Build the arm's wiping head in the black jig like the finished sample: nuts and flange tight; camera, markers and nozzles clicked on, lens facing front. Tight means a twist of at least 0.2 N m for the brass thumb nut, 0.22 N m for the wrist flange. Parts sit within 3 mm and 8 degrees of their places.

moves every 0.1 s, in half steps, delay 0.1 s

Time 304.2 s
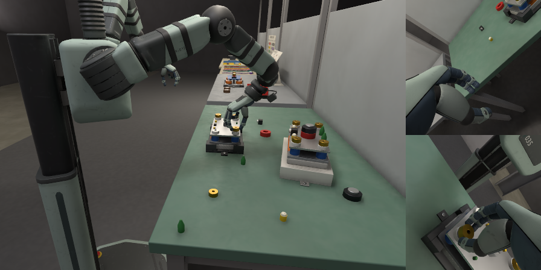C522 R528574463500600500400500497019t512524604i520556605m505556605r492534554e506493428 L457556573500600500400500498037t512485605i520436605m505436605r492466555e416456536

R498502496500572500500t502514495i499490497r500500498
R498500496500602500500m500494498r500500498
R498500496500612498500t502515495r500500498
R498500496500612498500
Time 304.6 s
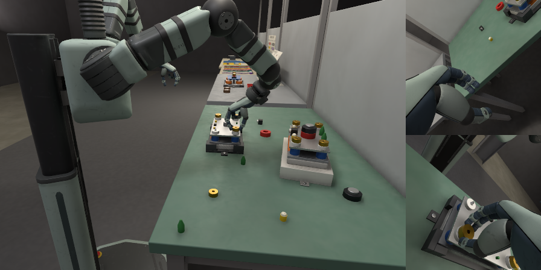C522 R528574463500600500412500548019t512524604i521555605m505555604r492534551e507489419 L457556572500600500400500498037t512485605i520436605m505436605r492466555e416456536

R498500498500612500500t503518494i498490497m500493497r500500498e481456425
R498500498502612500500t504520493i498489497m499491497r500500498
R498500498502612498500
R498500498500612498500t505522492i497488496m499490496r500501498
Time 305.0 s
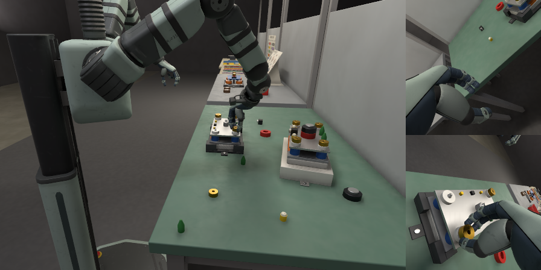C522 R528574463500600500474500597018t511524604i521555605m505555604r492534549e503480404 L457556572500600500400500498037t512485605i520436605m505436605r492466555e416456536

R498500500500612500500i497487496
R498500500500610500500
R496500500498608498500
R496500500498606498500t505522492m501491497r500501499e476476562
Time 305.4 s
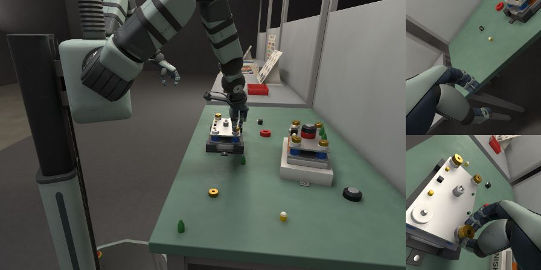C522 R528574463499600500552500586018t512525604i520555605m504555604r492535548e497472402 L457556572500600500400500498037t512485605i520436605m505436605r492466555e416456536

R496500500500604498500e494500557
R496500500500604500500t505520493e505516566
R498500500500604500500e491518597
R498502500498608500500t504518494i498488496m499491497
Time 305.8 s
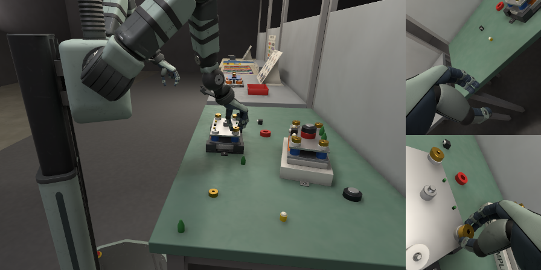C522 R528574463499600500596501528018t512525604i520555605m505556605r492536547e494470415 L457556572500600500400500498037t512485605i520436605m505436605r492466555e416456536

R498500502498610498500t503517494m499492497
R498500502498614498500t502512497i499493498m500495498
R500502500500614498500t501503500i500498500m501499500
R498502500502600500500t501500500i500501500m501501500
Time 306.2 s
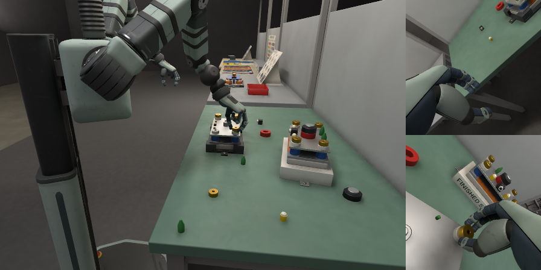C522 R528574463500600499587500451019t512524604i520555605m505555605r492536547e490475437 L457556573500600500400500498037t512485605i520436605m505436605r492466555e416456536

R498502500502558500500t501500500
R498502498500506500500i500501500m500501500
R498502496500450500500t500499500i500501500e502480474
R498500496500408502500t500496500i500504500m500503500
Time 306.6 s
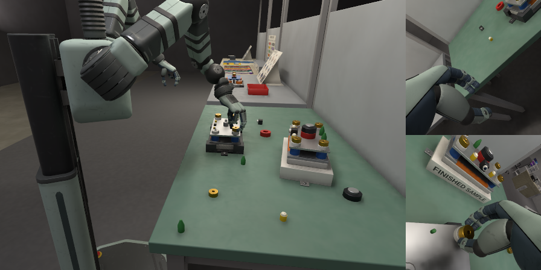C522 R528574464500600500570500428022t513522604i521557606m505557605r492536547e489480444 L457556573500600500400500498037t512485605i520436605m505436605r492466555e416456536

R498502496500390502500t500493500i499506500m500506500r500499503
R498502496502388500500t500494500m500506500r500498505
R498502498502390500500t500497500i500502500m500503500r500498507
R500502498502394500500e528482388
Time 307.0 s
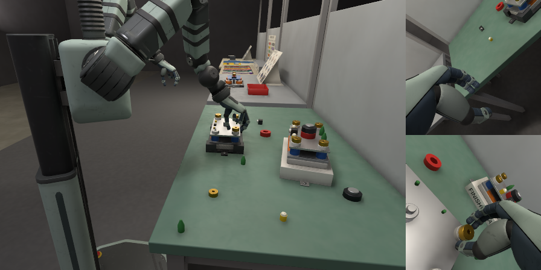C522 R527574463500600500600500497033t513517604i520562606m505563605r492534550e491472430 L457556572500600500400500498037t512485605i520436605m505436605r492466555e416456536

R500502496500396500500m500499500r500500504e513484401
R500502496500398500500e499484426
R502500498502396502500e505498433
R502498498502394502500
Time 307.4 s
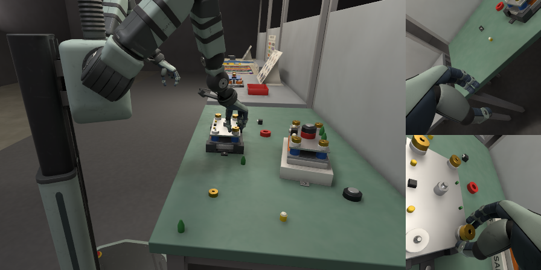C522 R527575463500600499575501566033t513516604i520562606m505562605r492534555e494469412 L457556572500600500400500498037t512485605i520436605m505436605r492466555e416456536

R504500498502390502500
R504502496502386500500
R504502496502386500500
R502502498500386500500
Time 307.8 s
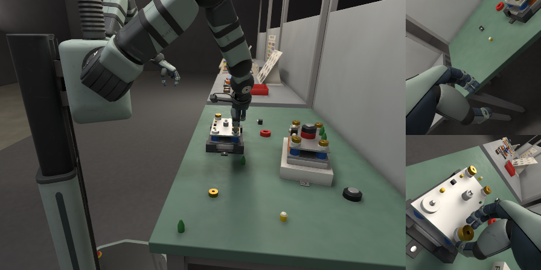C522 R528574463500600500506500600033t513516604i520562606m505562605r492534555e499474401 L457556572500600500400500498037t512485605i520436605m505436605r492466555e416456536

R500502500500386502500
R498502500500388502500
R498502498500388500500
R496502498500388500500t500501500i500498500m500499500
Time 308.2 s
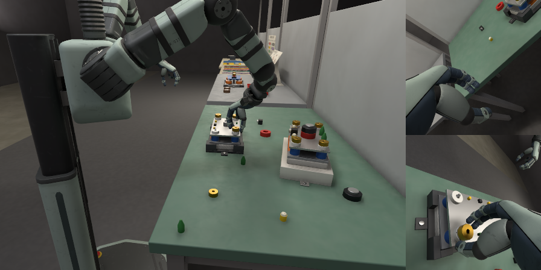C522 R528574463500600500432500573033t513516604i520562606m505562605r492534555e505483409 L457556573500600500400500498037t512485605i520436605m505436605r492466555e416456536

R496502498500388500500t500505500i500494500m500495500
R496502498500390500500
R498502498498424500500t500505500i500494500m500495500
R498502498498468500500t500504500i499496500m500495500
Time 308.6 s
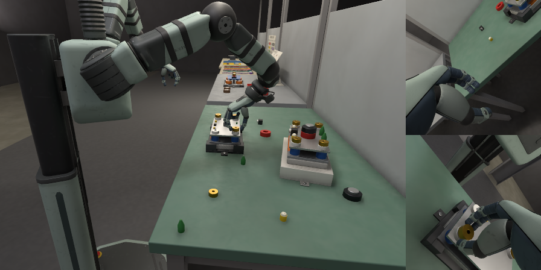C522 R528574463500600501400500503025t513520604i520557606m505558605r492534555e506492425 L457556573500600500400500498037t512485605i520436605m505436605r492466555e416456536

Rt500504500i499499500m500496500
Rt500504499i499496499m500498499
Rt501513496i499491497m500495497r500500498
Rt502519493i499488496m499491496
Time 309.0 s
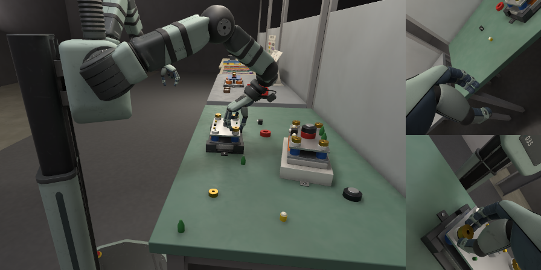C522 R528574463500600500400500497021t512523605i520556606m505556605r492534555e506493428 L457556572500600500400500498037t512485605i520436605m505436605r492466555e416456536

R500502496500518500500t503521493i499487496m499490496r500500497
R500502496500558500500t503521493i498487496
R500500494500594500500t503518494i498488496m500492497r500500498
R498502494502610500500t504519493r500500498
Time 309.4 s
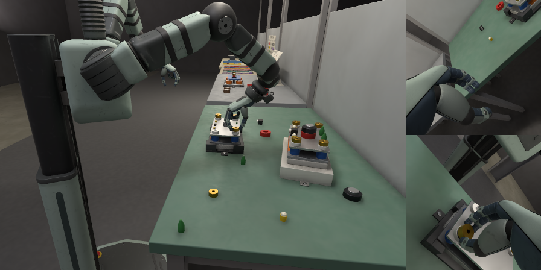C522 R528575464500600499403500523018t512525604i521555605m504554604r492534552e507492425 L457556573500600500400500498037t512485605i520436605m505436605r492466555e416456536

R498502496500614500500t504518494r500500498
R498500496500614500500e485454423
R498500496500614500500t504516494m500493497r500500498
R496500496500614500500t504516495i498490497m500494498
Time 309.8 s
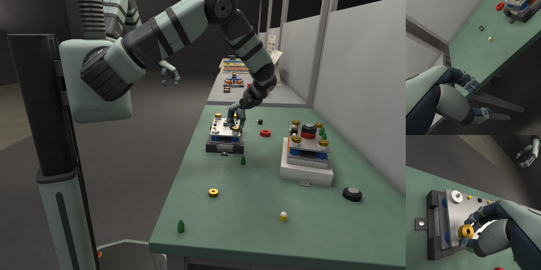C522 R528575463500600500450500586018t511524604i521555605m505554605r492534550e505483409 L457556572500600500400500498037t512485605i520436605m505436605r492466555e416456536

R496500498500614500500t505515495r500501498
R496500498500612498500
R494500498500612498500
R494500500500610500500
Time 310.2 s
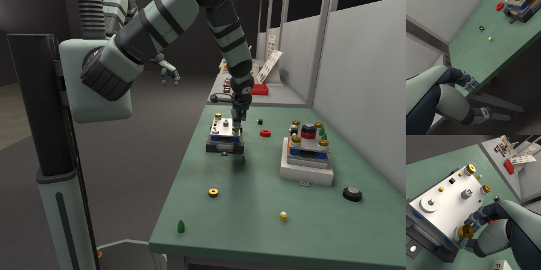C522 R528575463500600500528500596018t512524604i521555605m505554605r492535548e499474401 L457556572500600500400500498037t512485605i520436605m505436605r492466555e416456536

R494500500500608500500r500501499e472474558
R494502500498604500500e488492559
R494502500500602498500e499508568
R494500502500602498500e489510595
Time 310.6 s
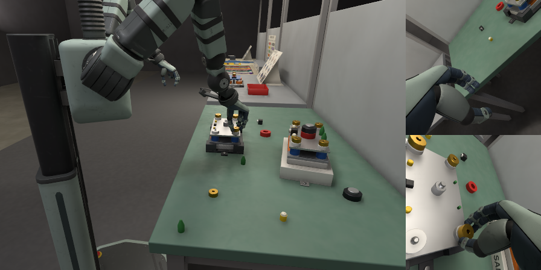C522 R528574463499600500586501550018t512524604i521555605m505554605r492536547e494469410 L457556572500600500400500498037t512485605i520436605m505436605r492466555e416456536

R496500502500604498500
R496500502498608500500
R498500502498612498500t504514496i498491497m500495498
R498500502500614498500t501506499i499496499m500498499
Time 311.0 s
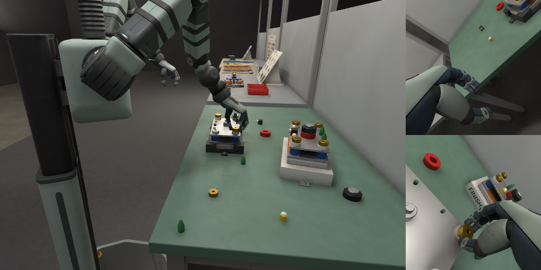C522 R528574463499600500597501478018t512524604i521555605m505554605r492536547e491472431 L457556573500600500400500498037t512485605i520436605m505436605r492466555e416456536

R498502500500612498500t499500500i500501500m500501500
R498502500500576500500t500499500
Ri500501500m500501500
R498502498500472500500t501499500i500501500
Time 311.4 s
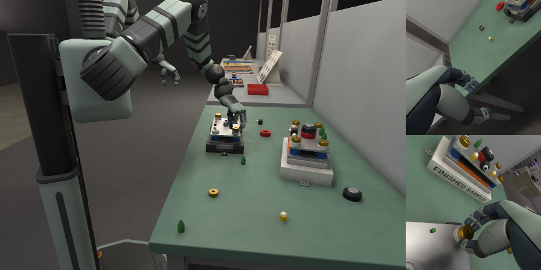C522 R528574464500600500565500424022t511522604i521557605m504556605r492536547e489480444 L457556573500600500400500498037t512485605i520436605m505436605r492466555e416456536

R498500496500422500500t501498500i500502500m500502500
R496500496500394500500t501494500i500505500m500506500r500499502e505456435
R496502496500388502500i499505500m501506500r500499504
R498502496502390502500t500496500m501504500r500498505
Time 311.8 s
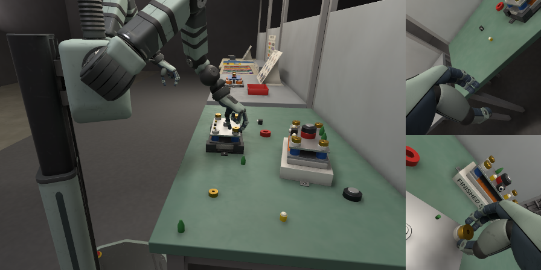C522 R527574464500600499595500470028t512519604i521560605m504560605r492535548e489475437 L456556573500600500400500498037t512485605i520436605m505436605r492466555e416456536

R500502496502392500500t500499500i499501500r500499505
R500502496502396500500r500499504e517480399
R502502496502398500500r500500503e501480424
R502498498502396500500e505492431
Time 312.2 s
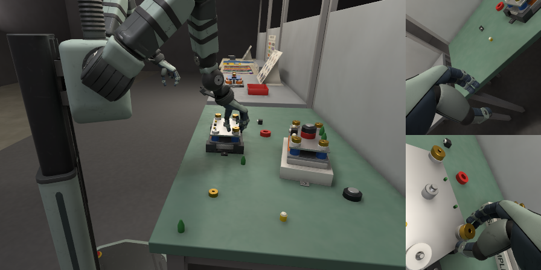C522 R527575463500600500590501545033t512516604i520562605m505562605r492534554e493470417 L457556572500600500400500498037t512485605i520436605m505436605r492466555e416456536

R502498500502396500500r500500501
R504500498502396500500
R504504496500392502500
R502504498500388502500
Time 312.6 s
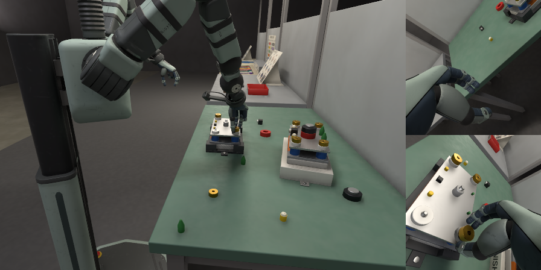C522 R528574463500600500536500593033t512517604i520562605m505562605r492534555e497471403 L457556572500600500400500498037t512485605i520436605m505436605r492466555e416456536

R500502498500386500500
R500502498502386500500
R500502500500386500500
R498502498500388500500
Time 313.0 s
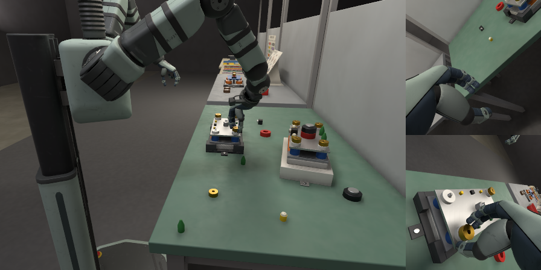C522 R528575463500600500457500590033t512517604i520562605m505562605r492534555e503479405 L457556572500600500400500498037t512485605i520436605m505436605r492466555e416456536

R498502498500388500500
R498502498500388502500t500502500i500497500m500497500
R496502498498388502500t500505500i500494500m500495500
R496502498498404500500m500495500
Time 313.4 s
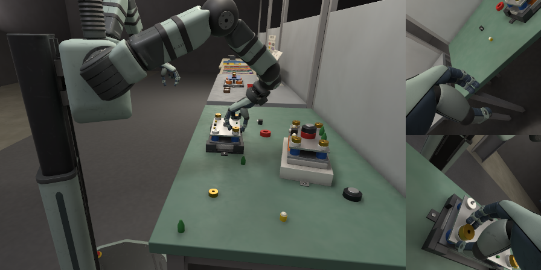C522 R529575463500600500405500530031t513517604i520561605m505561605r492534555e507489419 L457556572500600500400500498037t512485605i520436605m505436605r492466555e416456536

R496500498500446500500t500504500i500494500m500495500
Rt500503500i500498500m500495500
Rt500503500
R500502496t500502499i500497499m500499499
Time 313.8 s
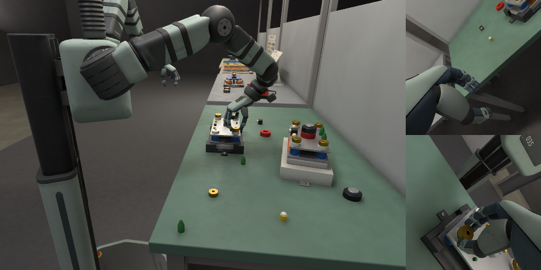C522 R528574464500600500400500496022t512521604i520556606m505555606r492534555e506493428 L457556573500600500400500498037t512485605i520436605m505436605r492466555e416456536

R500502496500518500500t501511497i499493498m500495498r500500499
R500502496500558500500t502516495i499490497m500492496r500500497
R502502494500594500500
R500502494500612500500t503516495i498490497m499491496
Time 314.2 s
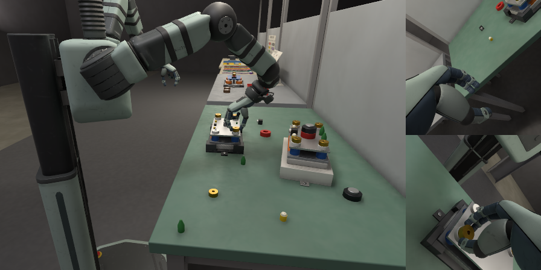C522 R528575463500600500403500523019t512523604i521555605m506555605r492534553e507492424 L457556573500600500400500498037t512485605i520436605m505436605r492466555e416456536

R500500494500614500500t503518494i498489496m499490496r500500498e490454418
R500500494500614500500t504520493i498488496m499489496r500500498
R500500496500614498500t504521493i498487496r500500498
R500500496500614498500r500500498
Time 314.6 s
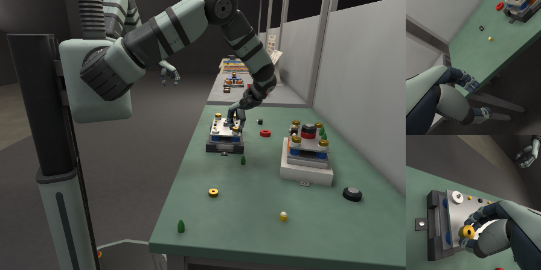C522 R528575463500600500449500586018t512524603i521554605m505555605r492534551e505483409 L457556573500600500400500498037t512485605i520436605m505436605r492466555e416456536

R498500496500614500500t504520493i497488496r500500498
R498500496500614500500t503519494r500501498
R498500496498612500500t503517494i498489496m500490496
R496500496498610500500t503517495i498489497m500491497r500501499e467464538
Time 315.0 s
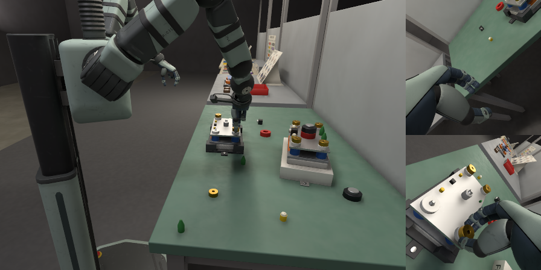C522 R528575463499600500528500596018t513524604i520555605m505554605r492534549e499474401 L457556572500600500400500498037t512485605i520436605m505436605r492466555e416456536

R496502496500608498500t502516495m500492497r500501499e474474552
R496502496500606498500t502515495i498490497e488492557
R496502496498604498500t502514496e499508568
R496502498498602500500m500492497r500501499
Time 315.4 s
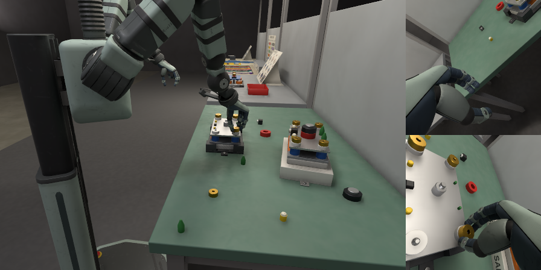C522 R528575463500600500587500550018t513524604i520555606m505555605r492535547e494470410 L457556573500600500400500498037t512485605i520436605m505436605r492466555e416456536

R496500498498604500500e474510612
R496500498498606498500
R496502498498610498500t501513497i499492498m500494498
R498502498500614498500t501505499i499497499m500497499
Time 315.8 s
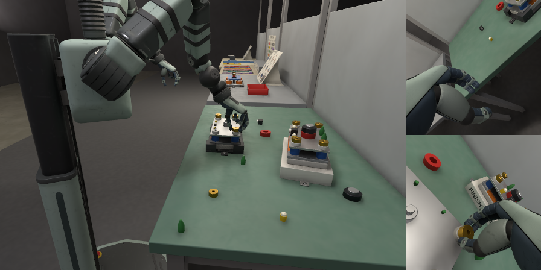C522 R528574463500600500597500478019t513523604i520555605m505554605r492536547e491472430 L457556573500600500400500498037t512485605i520436605m505436605r492466555e416456536

R498502498500612498500t501500500i500501500m500501500
R496502498500578500500t501500500
R496502498500530500500t500499500i500501500m500501500
R498502496500470500500i500501500
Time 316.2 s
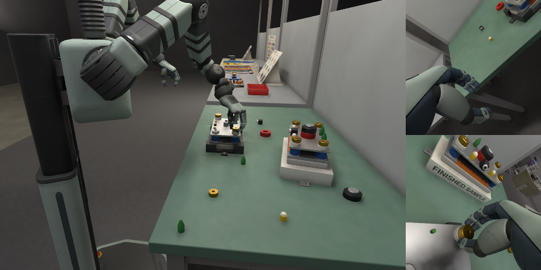C522 R528575464500600500564500423022t513522604i521557606m505557606r492536547e489480444 L457556573500600500400500498037t512485605i520436605m505436605r492466555e416456536

R498500496500420500500t500497500i500502500m500501500
R498500496500394500500t500494500i500506500m500506500r500499502
R498502496500388500500t500495500m500507500r500499504e516462419
R498502496500390502500t500497500i499503500r500499504
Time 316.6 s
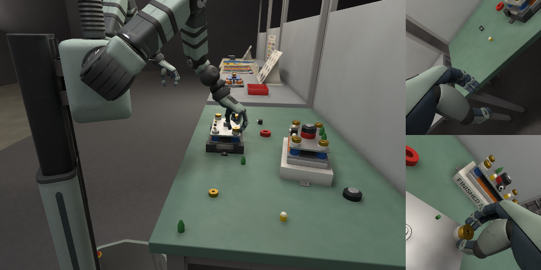C522 R528574463500600500595500470029t513518604i521560606m505560606r492536547e489474437 L456556572500600500400500498037t512485605i520436605m505436605r492466555e416456536

R500502496502392502500m500501500r500499505e530480388
R502502496502394500500r500499504e515480399
R500502496502396500500r500499504e502482420
R500498498502398500500e507494429
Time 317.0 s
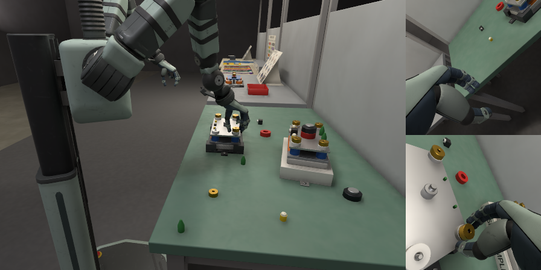C522 R528575463500600500589500545033t513517604i520562606m505563606r492534553e493470417 L457556572500600500400500498037t512485605i520436605m505436605r492466555e416456536

R502498500502398500500
R504500498502394500500r500500501
R504502496500390502500
R502502496500388502500
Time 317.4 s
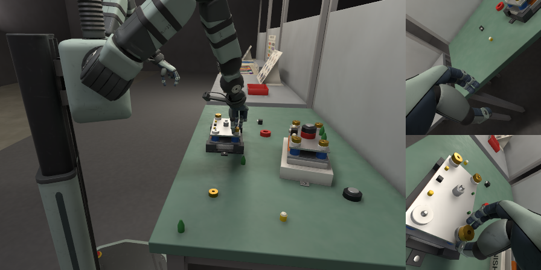C522 R528575463500600500536500593033t513517604i520562606m505562605r492534555e497472403 L457556573500600500400500498037t512485605i520436605m505436605r492466555e416456537

R500502498500386500500
R500502500502386500500
R500502500502388500500
R498502498500388500500
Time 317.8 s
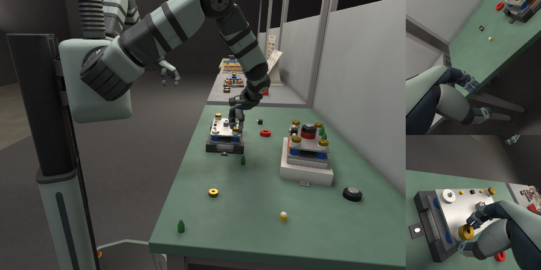C522 R529575463500600500457500590033t513517604i520562606m505562605r492534555e503479404 L457556572500600500400500498037t512485605i520436605m505436605r492466555e416456536

R498502498498388500500
R496502498498388502500t500503500i500496500m500497500
R496502498500388502500t500505500i500494500m500495500
R496502498500404500500i500494500m500494500
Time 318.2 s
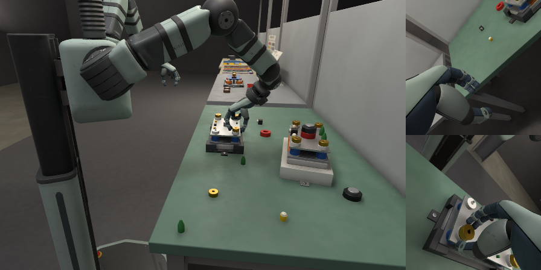C522 R529575463500600500405500531030t513518604i520560606m505561606r492534555e507489419 L457556572500600500400500498037t512485605i520436605m505436605r492466555e416456536

R498502498500446500500t500504500i500494500m500494500
Rt500504500i500499500m500495500
Rt500502500i500498499m500499499
Rt500507498i500494498m500496498r500500499
